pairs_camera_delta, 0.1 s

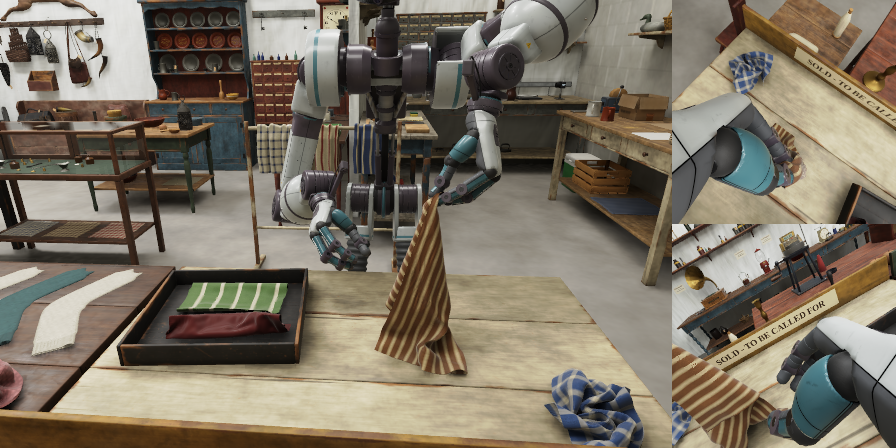R 46 68 1018, 69 67 -28, -60 30 -74, 36, tips 21 30 153, 30 86 154, 6 87 154. L 199 -59 861, -69 64 33, -57 -76 31, 0, tips 21 -55 153, 29 -70 157, 6 -61 155. Base. Camera 1402, -2 -93 -36

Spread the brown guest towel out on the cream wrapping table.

R: position x=+0 y=+0 z=+0 rotation rx=+0.0 ry=-0.1 rz=+0.0 grip=+1 thumb thumb_x=+0 thumb_y=+0 thumb_z=+0 index index_x=+0 index_y=+1 index_z=-1 middle middle_x=+0 middle_y=+0 middle_z=+0 | L: position x=+1 y=-2 z=-4 rotation rx=+0.5 ry=-0.3 rz=-0.7 thumb thumb_x=+3 thumb_y=-23 thumb_z=-10 index index_x=+0 index_y=+24 index_z=-9 middle middle_x=+1 middle_y=+8 middle_z=-5 | base forward=+0 left=+0 turn_left=+0.0
